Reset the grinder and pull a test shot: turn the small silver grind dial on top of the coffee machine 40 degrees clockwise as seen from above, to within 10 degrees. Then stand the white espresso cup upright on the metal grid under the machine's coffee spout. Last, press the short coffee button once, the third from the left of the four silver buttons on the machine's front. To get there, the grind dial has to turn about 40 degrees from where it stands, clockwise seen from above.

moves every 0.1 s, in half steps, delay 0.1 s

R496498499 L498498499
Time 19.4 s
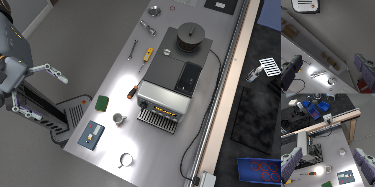C566 R436618295571562468442526422106e350626263 L386671489500600500464500593106e308598474

R498492499e500494500 L498494499
R496480499e500480500 L498480499e500480500
R498460499e498460501 L496460499e500464500
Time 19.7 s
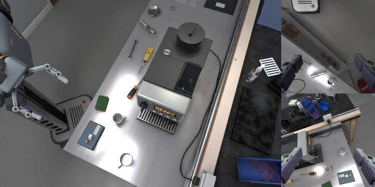C566 R436617295571562468442526422106e350626263 L386671489500600500464500593106e308598474

R496442499e488438507 L496440499e499448498
R496430501e482426512 L496430499e500438494
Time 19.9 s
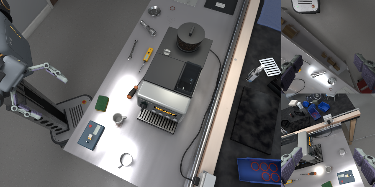C566 R436615295571562468442526422106e349622263 L386668489500600500464500593106e308594473

R496430501e485426508 L496430499e501436496
R496432499e492430506 L498432499e501436498
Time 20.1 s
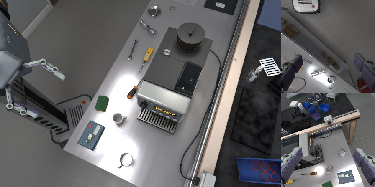C566 R436609295571562468442526422106e347616264 L386662488500600500464500593106e307589473

R498442499e507444496 L498442499e501442502
R498456499e522466487 L500458500e500450506
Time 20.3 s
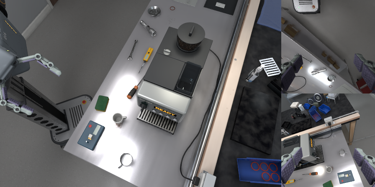C566 R436604295571562468442526422106e347611264 L386657488500600500464500593106e308585473

L498476499
hold
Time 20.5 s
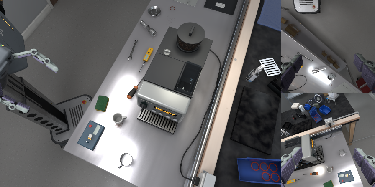C566 R436601295571562468443526422106e349609263 L386654489500600500464500593106e308581474

hold
hold
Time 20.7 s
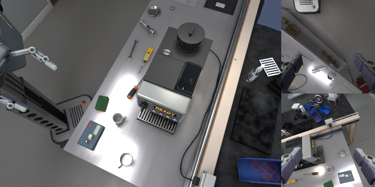C566 R436600295571562468443526422106e350609263 L386654488500600500464500593106e308581474

hold
hold
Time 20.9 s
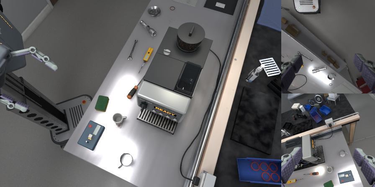C566 R436600295571562468443526422106e350609263 L386654488500600500464500593106e308581474

hold
hold
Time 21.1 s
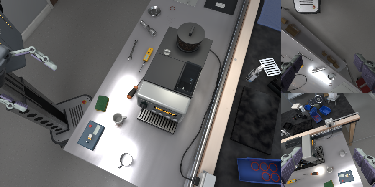C566 R436600295571562468443526422106e350609263 L386653488500600500464500593106e308581474

R502498499
R509496498501498498500
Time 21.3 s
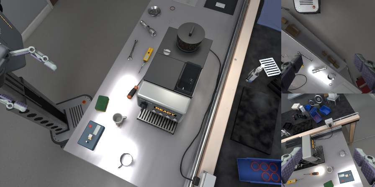C566 R436600295571562468442526422106e350609263 L386653489500600500464500593106e308581474

R518492496502494494500
R528488495500492492500
